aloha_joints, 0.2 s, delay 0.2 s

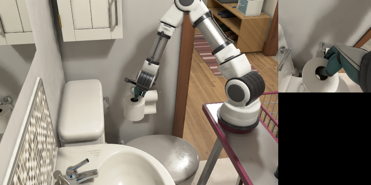R joints 58 43 38 129 78 -59 -3, 672 -420 809, 26 -10 -96, -36 -93 0, 27, tips 15 24 124, 21 66 125, 4 66 125, -13 62 121. Camera 825 758 1634, -12 -82 -55, -99 14 0
[1.017, 0.757, 0.664, 2.253, 1.355, -1.032, -0.046, 0.28, 0.015, 0.024, 0.124, 0.021, 0.066, 0.125, 0.004, 0.066, 0.125, -0.013, 0.062, 0.121]

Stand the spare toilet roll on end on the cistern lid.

[1.040, 0.584, 0.763, 2.179, 1.569, -0.984, -0.309, 0.12, 0.016, 0.036, 0.121, 0.021, 0.059, 0.123, 0.005, 0.063, 0.125, -0.013, 0.061, 0.121]
